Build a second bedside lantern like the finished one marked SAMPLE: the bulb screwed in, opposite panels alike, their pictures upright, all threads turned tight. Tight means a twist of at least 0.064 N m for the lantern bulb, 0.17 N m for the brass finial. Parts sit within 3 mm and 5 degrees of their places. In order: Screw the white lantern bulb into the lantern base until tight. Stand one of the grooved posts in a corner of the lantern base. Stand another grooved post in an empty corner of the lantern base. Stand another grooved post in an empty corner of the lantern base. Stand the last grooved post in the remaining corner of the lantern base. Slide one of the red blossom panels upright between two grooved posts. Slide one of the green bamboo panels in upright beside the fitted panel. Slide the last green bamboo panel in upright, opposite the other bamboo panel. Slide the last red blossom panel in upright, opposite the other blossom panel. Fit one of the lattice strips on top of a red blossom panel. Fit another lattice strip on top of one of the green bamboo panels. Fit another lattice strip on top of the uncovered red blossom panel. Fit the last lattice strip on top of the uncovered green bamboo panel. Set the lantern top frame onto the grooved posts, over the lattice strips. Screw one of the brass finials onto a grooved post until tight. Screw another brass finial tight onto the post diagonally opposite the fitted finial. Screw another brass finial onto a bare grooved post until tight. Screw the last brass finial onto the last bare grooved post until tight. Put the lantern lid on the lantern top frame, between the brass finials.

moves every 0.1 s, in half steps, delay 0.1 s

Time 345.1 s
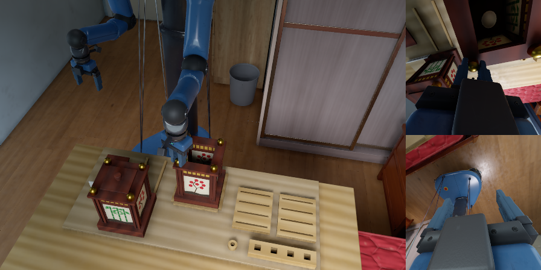C546 R378744558500600500409500540094e412703628 L480736443500600500573500432024e494693520

L500508500500616500500
L500508500501616502500
L500508500501616502500
L500508500500616500500
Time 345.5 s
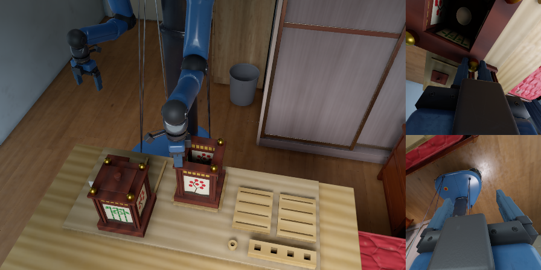C546 R378745558500600500409500540094e412703628 L480736443500600500493500400024e494693520

L500508500500616500500
L500508500501618502500
L501508502501616502500
L501508502499616503500
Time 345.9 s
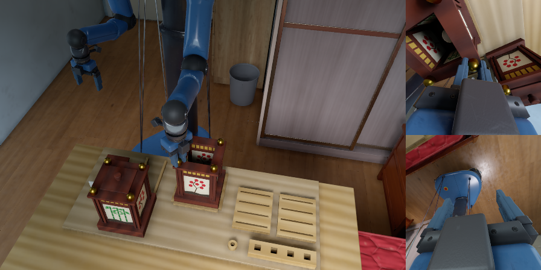C546 R378745558500600500409500540094e412703628 L480736443500600500418500443024e493693520

L501508502500618500500
L500508500500618500500
L500508500500616500500
L501508502500616500500
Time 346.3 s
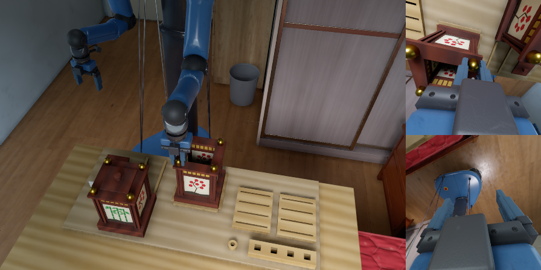C546 R378745558500600500409500540094e412703628 L480736443500600500404500528024e494693520

L501508502500616500500
L500508500500618500500
L500508500500618500500
L500508500500616500500
